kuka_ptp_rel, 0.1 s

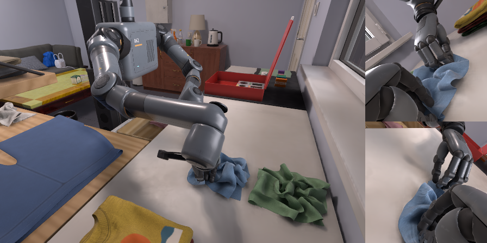R joints 42 54 -17 50 93 -103 -100, 561 -451 777, 0 3 -100, -9 100 3, 0, tips 17 45 120, 24 57 124, 6 57 123, -13 53 121. L joints 57 2 -78 71 2 -36 67, 536 -305 779, 27 -31 -91, -63 66 -41, 10, tips 18 -36 122, 25 -63 125, 6 -63 125, -14 -63 121. Torso joints 554. Base. Camera 670 -877 1199, -33 82 -47, 93 37 0

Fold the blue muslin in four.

R: PTP_REL {A1 0.03, A2 -0.01, A3 -0.01, A4 -0.06, A5 -0.01, A6 -0.01, A7 -0.03}
L: PTP_REL {A1 -0.33, A2 0.62, A3 0.02, A4 0.90, A5 -0.16, A6 -0.23, A7 -0.06}
L: GRIP(21.8)
